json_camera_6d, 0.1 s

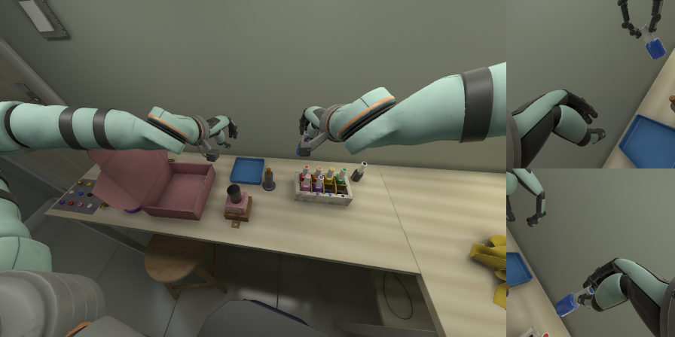R 135 -85 432, 2 37 93, -16 -92 36, 11, tips 13 28 105, 18 52 105, 3 51 105. L -66 -82 490, 24 38 90, -41 88 -26, 20, tips 13 -23 105, 18 -56 106, 3 -55 105. Base. Head 19 36. Camera 471, -8 -65 -75
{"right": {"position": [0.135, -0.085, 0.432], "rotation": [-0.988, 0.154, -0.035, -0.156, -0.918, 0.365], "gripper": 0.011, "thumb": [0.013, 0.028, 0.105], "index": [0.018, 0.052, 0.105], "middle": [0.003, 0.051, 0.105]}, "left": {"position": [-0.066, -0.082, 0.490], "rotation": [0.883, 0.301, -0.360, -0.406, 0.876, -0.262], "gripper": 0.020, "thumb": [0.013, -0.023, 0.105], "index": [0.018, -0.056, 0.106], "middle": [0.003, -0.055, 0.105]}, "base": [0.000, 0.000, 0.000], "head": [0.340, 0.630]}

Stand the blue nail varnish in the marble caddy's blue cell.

{"right": {"position": [0.169, -0.066, 0.404], "rotation": [-0.996, 0.092, 0.022, -0.075, -0.915, 0.397], "gripper": 0.000, "thumb": [0.013, 0.033, 0.104], "index": [0.017, 0.050, 0.105], "middle": [0.003, 0.049, 0.105]}, "left": {"position": [-0.066, -0.082, 0.490], "rotation": [0.883, 0.302, -0.359, -0.406, 0.875, -0.262], "gripper": 0.020, "thumb": [0.013, -0.022, 0.104], "index": [0.018, -0.056, 0.106], "middle": [0.003, -0.056, 0.105]}, "base": [0.000, 0.000, 0.000], "head": [0.338, 0.628]}
